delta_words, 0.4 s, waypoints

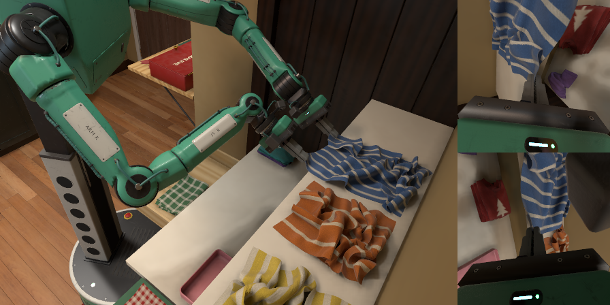R 228 631 714, 76 50 -41, 44 -87 -25, 2. L 343 639 832, 71 57 -41, -49 82 28, 2. Base. Camera 1812, 2 66 75, 100 -3 0

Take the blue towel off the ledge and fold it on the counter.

R left 84 up 82 away 69 tipaway 1 ccw 4 tipleft 2 close 2 L left 99 up 90 away 72 tipaway 6 cw 5 tipleft 9 close 1 B500500500
